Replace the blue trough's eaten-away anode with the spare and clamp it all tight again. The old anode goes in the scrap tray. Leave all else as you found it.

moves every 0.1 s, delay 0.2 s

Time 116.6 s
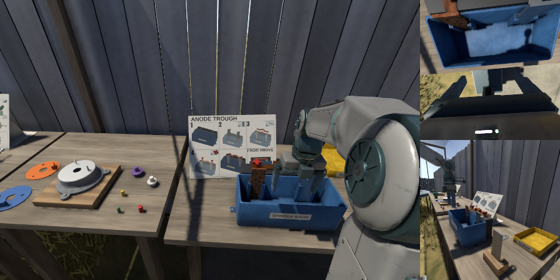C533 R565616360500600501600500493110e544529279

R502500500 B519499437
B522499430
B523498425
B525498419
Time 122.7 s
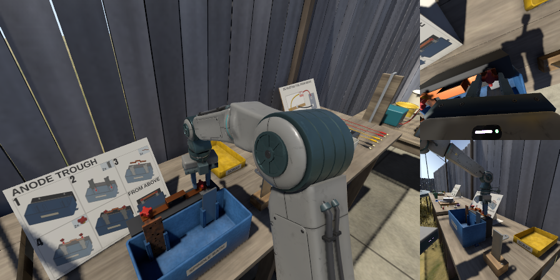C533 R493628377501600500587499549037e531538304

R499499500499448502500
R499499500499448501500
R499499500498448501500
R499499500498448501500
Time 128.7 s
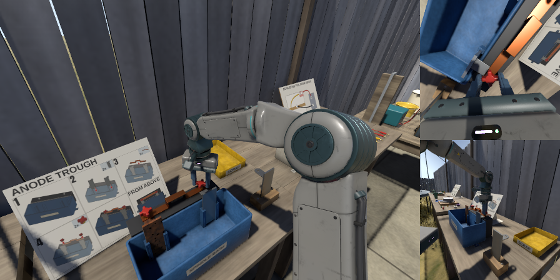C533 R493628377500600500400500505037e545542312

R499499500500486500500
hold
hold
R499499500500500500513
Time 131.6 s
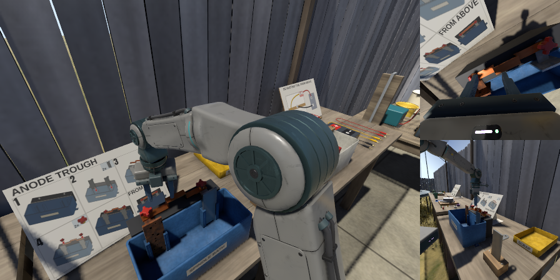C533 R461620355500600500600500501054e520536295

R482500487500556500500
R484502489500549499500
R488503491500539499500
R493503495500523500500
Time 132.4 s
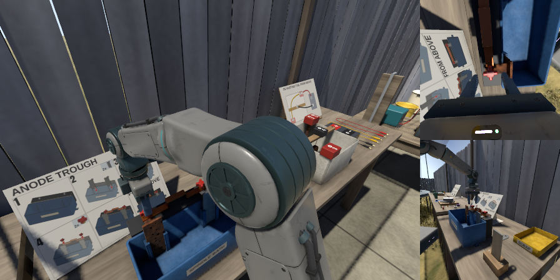C533 R452621348500600500558500418054e513536291

hold
R500501500
R500507500
R500513500
R501515500
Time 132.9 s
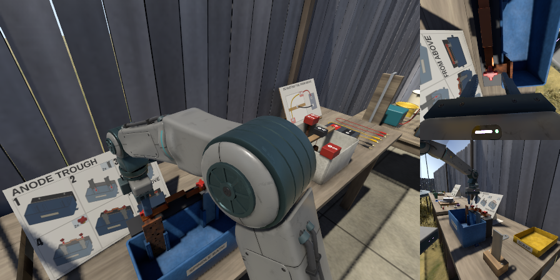C533 R452621348500600500557500418054e513536292

R500513500
R500508499
R500505499500499500500
hold
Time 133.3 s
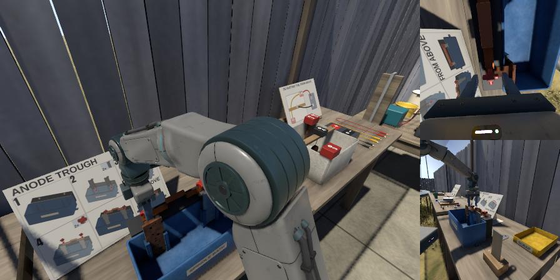C533 R452627348500600500558500418054e512537293

hold
hold
R500499500500500500460
R500499500500500500460
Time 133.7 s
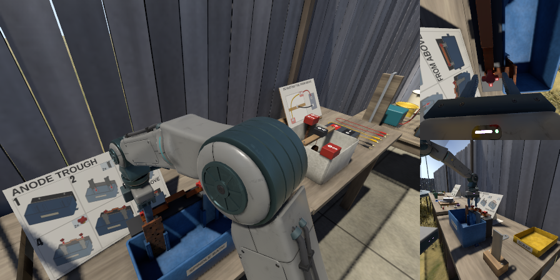C533 R452628348500600500558500419054e512537293

R500500501501500500462
hold
R500500501500488501500
R500500501500466501500
R500500501500448501500
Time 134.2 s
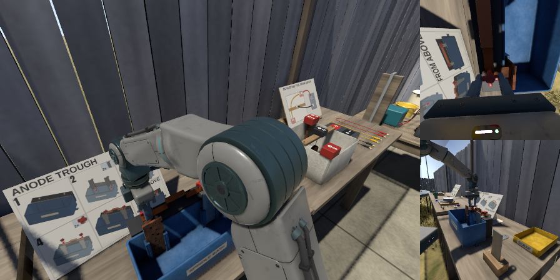C533 R452628348500600500559499419037e512537293

R500500501500441501500
R500500501500440501500
R500500501499440501500e510502511
R499500501499441501500
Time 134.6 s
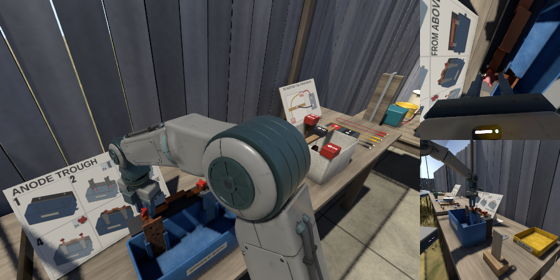C533 R452628348501600500597499477037e514537296

R499499501499441501500
R499499501499440501500
R499499501499440501500
R499499501499440501500
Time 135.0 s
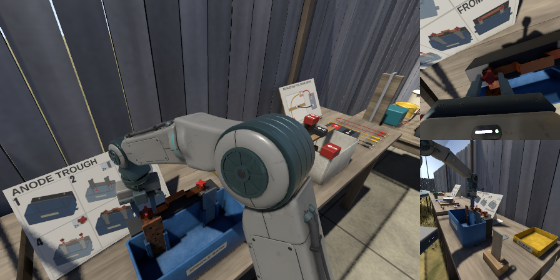C533 R452628348501600500583499556037e518538299

R499499501499440501500
R499499501499441501500
R499499501498441501500
R499499501498440501500
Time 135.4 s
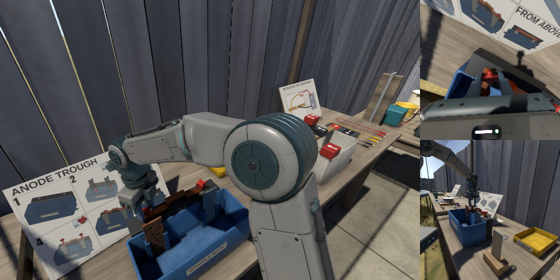C533 R452628348501600501514499599037e521539303

R499499500498440501500
R499499500498440500500
R499499500499440500500e511509519
R499499500499440500500
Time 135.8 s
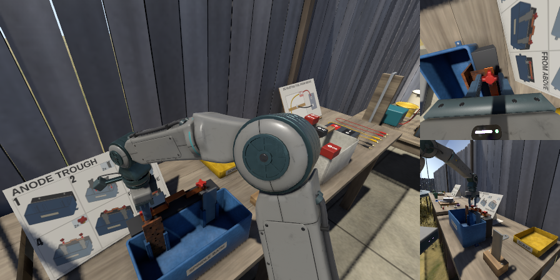C533 R452628348500600501436499577037e525541307

R499499500499441500500
R499499500499441500500
R499499500499440500500
R499499500499440500500
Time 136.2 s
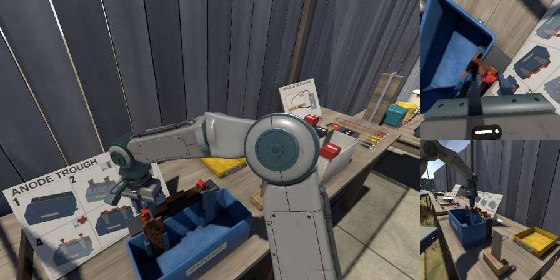C533 R452628348500600501400500505037e530545315

R499499500499440500500
R499499500499450500500
R499499500500467500500
R500499500500483500513
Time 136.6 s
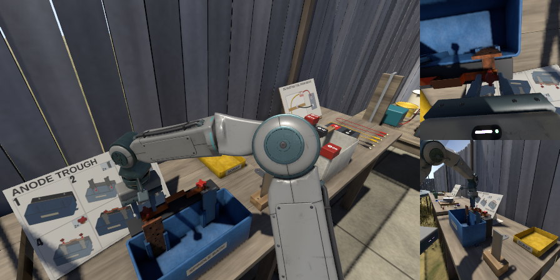C533 R452628348500600500429500430037e534550322

R499499500500493500500
R500499500
hold
R501500500500512500500
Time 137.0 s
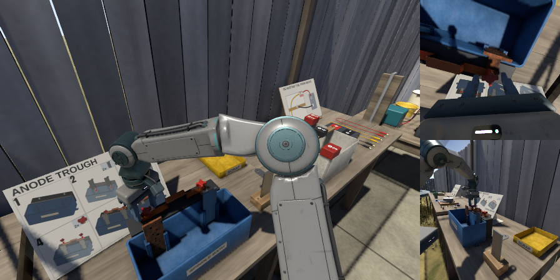C533 R452628348500600500446500416050e534551323

R500500500500534500500
R500500500500551500500
R499500499500558500500
R500500500500558500500
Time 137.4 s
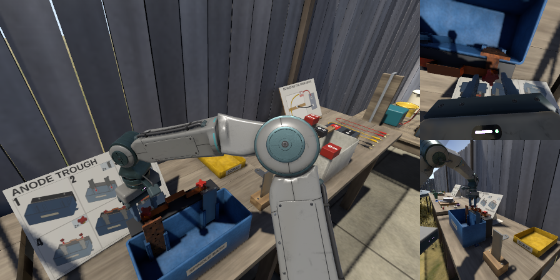C533 R452628348500600500424500435050e532548319

R500499500500558499500
R501499500500558499500
R500500500500558500500
R500500500501558500500
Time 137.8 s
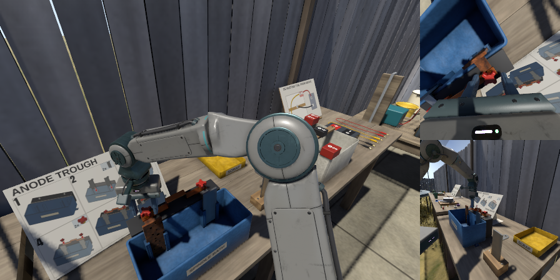C533 R452627348500600500401500512050e527543312

R500500500501558500500
R501500499500559499500
R501500500500559500500
R500500501500558500500
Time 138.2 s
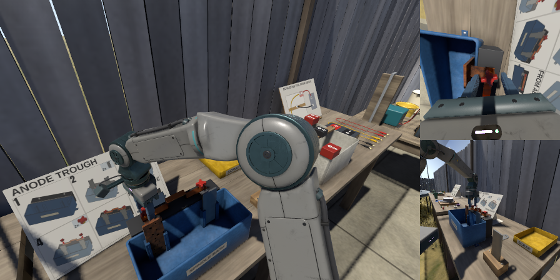C533 R452628348500600500441500581050e523540306

R500500500500558499500e493498492
R500500500500558499500
R500500500500558499500
R500499499501558500500
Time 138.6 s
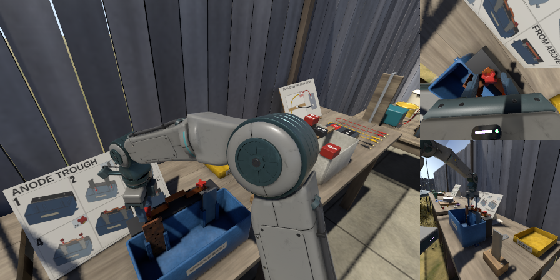C533 R452627348500600500520500598050e520539302

R500500500501558500500
R501500500500558500500
R500500500500558500500
R500500500500559500500
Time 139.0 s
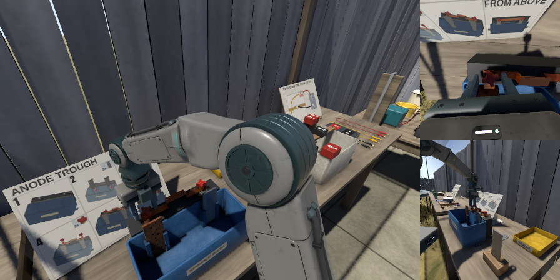C533 R452627348500600500585500553050e517538298

R500500500500559499500
R501500500500558499500
R500500500501558499500
R500500500501558500500
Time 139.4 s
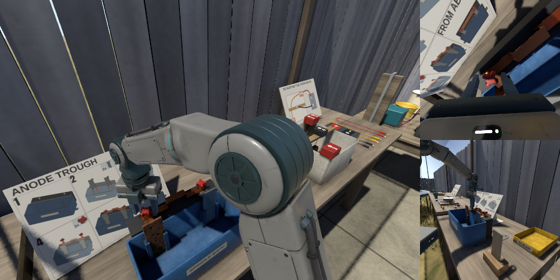C533 R452627348500600500596500473050e514537295

R500500500501558500500
R501500500500558500500
R500499500500558500500
R500499500500558500500
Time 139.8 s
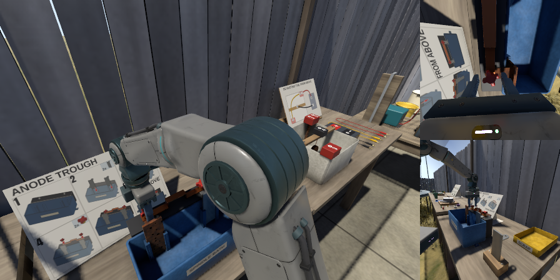C533 R452628348500600500546500411050e511537292

R500500500501558499500
R500500500501549499500
R500500500500533500500
R501500500500517500500
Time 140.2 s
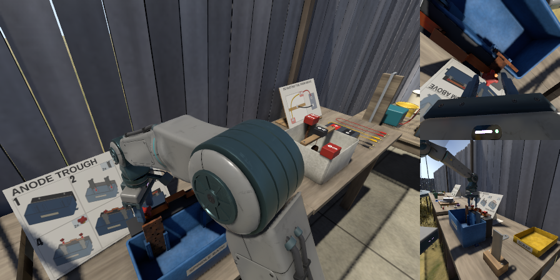C533 R452627348500600500467500406050e509537290

R501500500500507500500
hold
hold
R500500500500499500460
